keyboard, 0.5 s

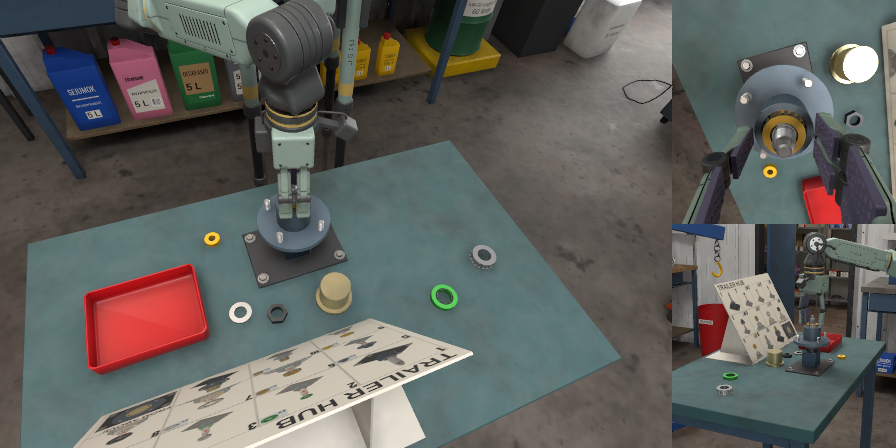R -34 477 402, -1 100 0, 12 0 -99, 55. Base. Camera 642, 6 81 58, 100 -7 0

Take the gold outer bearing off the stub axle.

> f3 x26
